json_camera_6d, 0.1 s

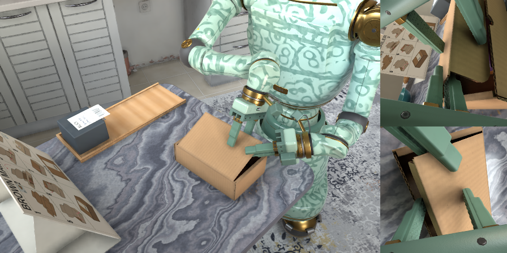R 135 38 945, -27 89 36, -67 9 -74, 55. L 161 68 904, -95 14 28, 31 54 78, 5. Base. Camera 752, -5 -76 -65
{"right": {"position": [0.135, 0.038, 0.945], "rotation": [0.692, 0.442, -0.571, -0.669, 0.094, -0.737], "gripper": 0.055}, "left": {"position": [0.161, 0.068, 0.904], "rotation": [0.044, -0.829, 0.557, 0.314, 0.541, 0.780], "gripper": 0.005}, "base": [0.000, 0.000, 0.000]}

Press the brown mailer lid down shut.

{"right": {"position": [0.134, 0.041, 0.947], "rotation": [0.704, 0.436, -0.561, -0.686, 0.216, -0.695], "gripper": 0.065}, "left": {"position": [0.162, 0.066, 0.905], "rotation": [0.054, -0.835, 0.548, 0.308, 0.536, 0.786], "gripper": 0.000}, "base": [0.000, 0.000, 0.000]}
